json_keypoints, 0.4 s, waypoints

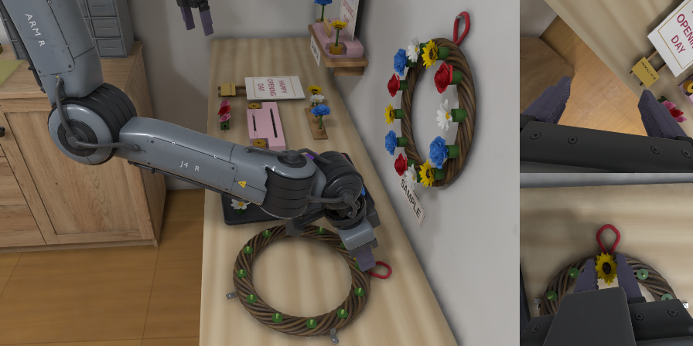R 453 -491 51, 37 -6 -93, -17 -99 0, 29. L 445 405 176, 14 -7 -99, 27 -96 11, 94. Base. Camera 74 -872 644, 33 71 -62, 91 -41 0
{"right": {"points": [408.6, -482.9, 162.2, 457.5, -466.4, 51.2, 449.0, -514.8, 51.1]}, "left": {"points": [428.4, 413.2, 294.5, 460.4, 350.0, 182.1, 429.1, 459.0, 169.7]}, "base": [0.0, 0.0, 0.000]}

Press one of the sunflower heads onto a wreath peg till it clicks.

{"right": {"points": [408.6, -483.0, 162.2, 459.3, -456.1, 51.1, 447.2, -525.2, 51.1]}, "left": {"points": [428.6, 413.3, 294.4, 460.6, 350.1, 182.0, 429.3, 459.0, 169.7]}, "base": [0.0, -0.1, 0.000]}
